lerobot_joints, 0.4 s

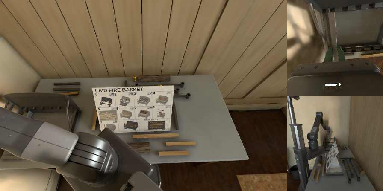R joints -25 51 76 0 53 75, 599 178 186, 0 0 -100, -77 -64 0, 15. Torso joints 521. Base. Camera -123 -54 810, 34 -43 -83, -78 -62 0
{"j1.pos": -24.8, "j2.pos": 51.4, "j3.pos": 75.8, "j4.pos": 0.1, "j5.pos": 52.5, "j6.pos": 75.2, "grip.pos": 13, "t1.pos": 520.5, "forward.pos": 0.0, "left.pos": 0.0, "turn_left.pos": 0.0}

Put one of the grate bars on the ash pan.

{"j1.pos": -23.0, "j2.pos": 57.0, "j3.pos": 74.0, "j4.pos": -0.1, "j5.pos": 49.3, "j6.pos": 73.6, "grip.pos": 0, "t1.pos": 520.6, "forward.pos": -0.1, "left.pos": 0.1, "turn_left.pos": 0.0}
